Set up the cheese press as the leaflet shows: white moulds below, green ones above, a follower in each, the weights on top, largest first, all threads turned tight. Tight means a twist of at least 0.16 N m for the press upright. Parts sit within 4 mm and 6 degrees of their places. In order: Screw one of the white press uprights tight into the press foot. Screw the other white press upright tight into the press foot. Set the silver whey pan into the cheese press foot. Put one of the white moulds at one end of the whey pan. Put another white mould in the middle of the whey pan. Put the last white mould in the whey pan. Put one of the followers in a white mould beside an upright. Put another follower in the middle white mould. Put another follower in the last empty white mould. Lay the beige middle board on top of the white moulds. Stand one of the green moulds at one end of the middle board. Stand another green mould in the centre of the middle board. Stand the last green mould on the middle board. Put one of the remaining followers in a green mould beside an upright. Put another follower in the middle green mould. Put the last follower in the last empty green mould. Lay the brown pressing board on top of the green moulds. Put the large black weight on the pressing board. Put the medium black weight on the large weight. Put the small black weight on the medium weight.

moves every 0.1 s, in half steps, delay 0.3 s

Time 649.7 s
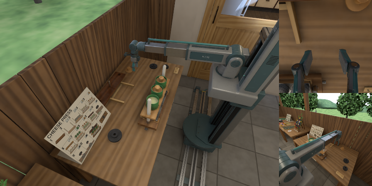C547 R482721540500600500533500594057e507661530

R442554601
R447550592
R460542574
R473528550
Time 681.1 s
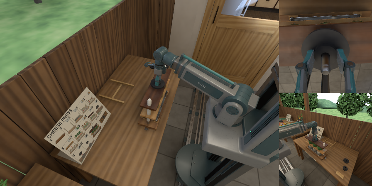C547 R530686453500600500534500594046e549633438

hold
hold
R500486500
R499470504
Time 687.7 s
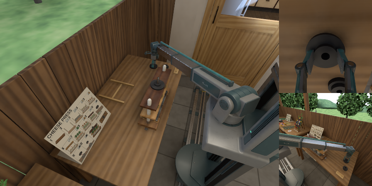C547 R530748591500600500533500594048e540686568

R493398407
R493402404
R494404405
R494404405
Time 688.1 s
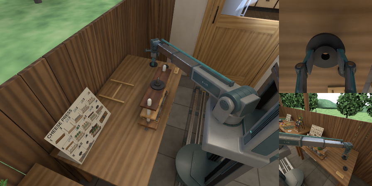C547 R529733579500600500533500594048e540673556

R494404403
R496408401
R497410400
R497410400
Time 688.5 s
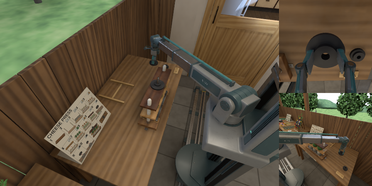C547 R528716562500600500533500594048e540658539

R500412399
R499412397
R501414395
R502416393
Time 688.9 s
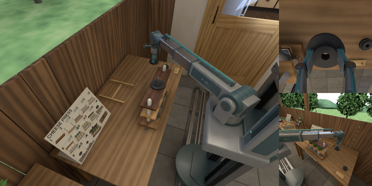C547 R527700544500600500533500594048e540644522

R503418392
R505420393
R505424390
R504428388
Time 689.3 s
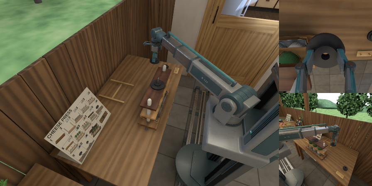C547 R527687528500600500533500594048e541631505

R506432383
R505438380
R505448378
R503460374
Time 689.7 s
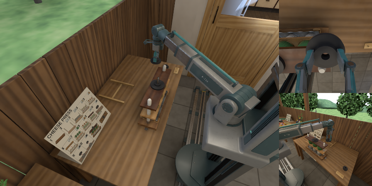C547 R528672506500600500533500594048e543620486

R503478371
R503494371
R503508374
R503516384
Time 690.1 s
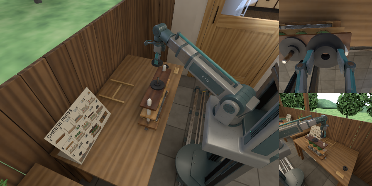C547 R529663487500600501533499594048e545613466

R503518410
R501516440
R501508472
R499502489
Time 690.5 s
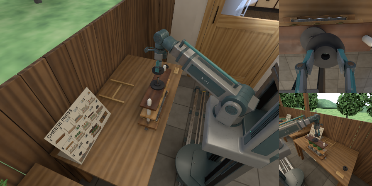C547 R529663461500600501533499594048e547614446

hold
hold
hold
R500504500
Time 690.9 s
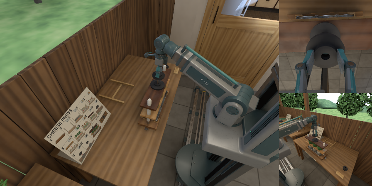C547 R529666454500600500533500594048e548617439

R502514501
R502522501
R501528498
R501536498
R501546498
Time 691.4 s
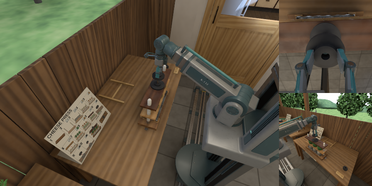C547 R529667454500600500533500594048e548618439

R500550500
R500548500
R500536500
R500526500500500500514
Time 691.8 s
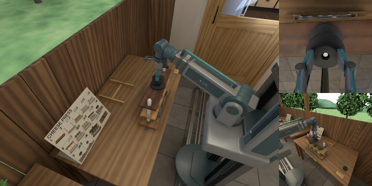C547 R530674454500600500533500594048e549623439

R500512500
hold
hold
hold
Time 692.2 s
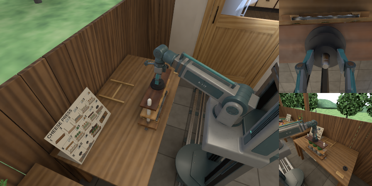C547 R529681454500600500533500594048e549630439

hold
R500484500
R500466503
R503436515
R504416535
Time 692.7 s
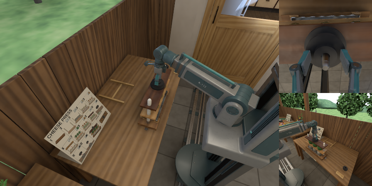C547 R529682454500600500533500594062e549630439

R507424569
R509448603
R511482625
R511506634
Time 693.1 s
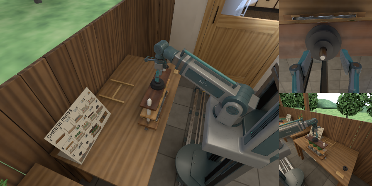C547 R530675455500600500533500594062e549622441

R513526632
R514536631
R515542629
R517546628
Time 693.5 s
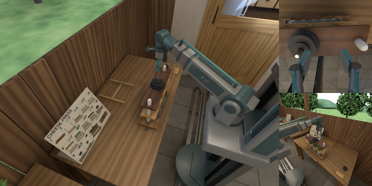C547 R531667473500600500533500594062e548617459

R519550625
R523554623
R527560619
R534566614
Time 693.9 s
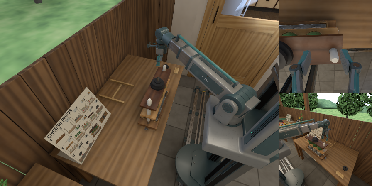C547 R534674499500600499533501594062e549622480

R540574606
R544580602
R543582598
R541584596
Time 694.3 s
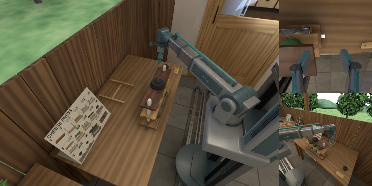C547 R539685520500600499533501594062e552631500

R541586596
R540586598
R537584598
R536584599
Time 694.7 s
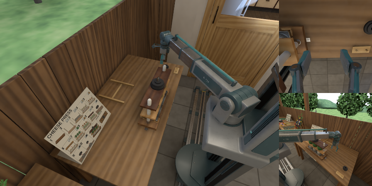C547 R545697536500600500533500594062e557643516

R533584600
R532586601
R532586601
R532584601
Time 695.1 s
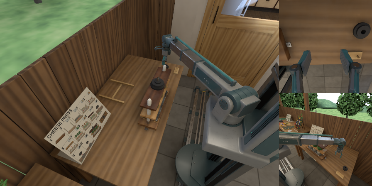C547 R553715556500600500533500594062e562657533

R530582597
R528576590
R522562569
R516542548
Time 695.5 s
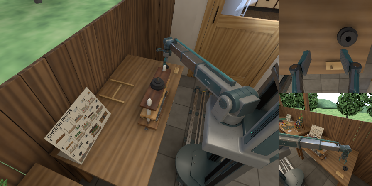C547 R559730574500600500533500594062e567670551

R509522526
hold
hold
hold
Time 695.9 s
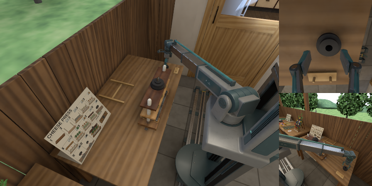C547 R563742588500600500533500594062e570681564

R498512499
R498526499
R498536499
R500534500
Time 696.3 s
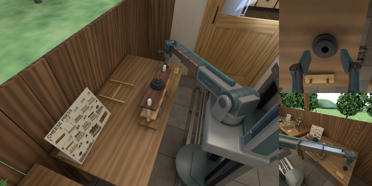C547 R563743589500600500533500594062e570682565

R500524500
hold
hold
R500500500500500500460
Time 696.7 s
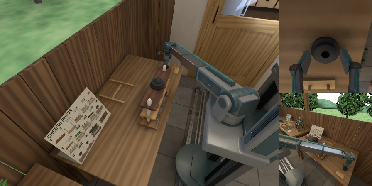C547 R563748589500600500533500594062e570686565

R500500500500500500460
R500500500500500500460
hold
R500500500500500500460
R500500500500500500490
